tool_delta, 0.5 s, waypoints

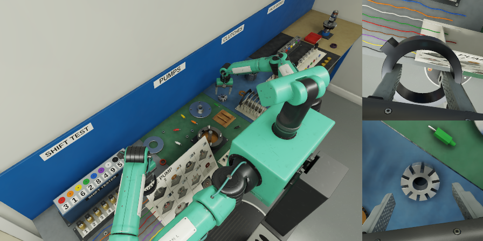R 280 1210 1261, 0 100 0, -100 0 2, 86. L -168 914 424, 0 100 -1, 67 1 74, 61. Base. Camera 1273, -2 77 64, 100 2 0

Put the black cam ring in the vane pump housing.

R500500500500500500500 L514635489499501528507 B500500500
